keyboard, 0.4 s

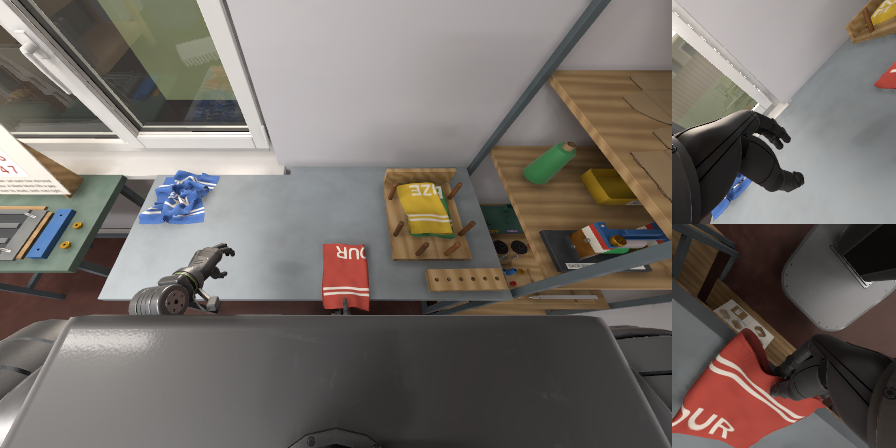R 29 756 115, 0 26 97, 0 97 -26, 1, tips 12 28 106, 22 40 105, 1 42 106, -8 34 50, -18 33 46. L -303 599 196, 3 98 21, -13 21 -97, 41, tips 12 -12 105, 20 -66 106, 5 -66 105, -8 -34 56, -18 -33 50. Base. Head 0 62. Camera 761, 0 88 47, 100 0 0

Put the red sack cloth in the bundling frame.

R> d14 r56 w27 x1 ring 0 1 -2 little 0 1 -2
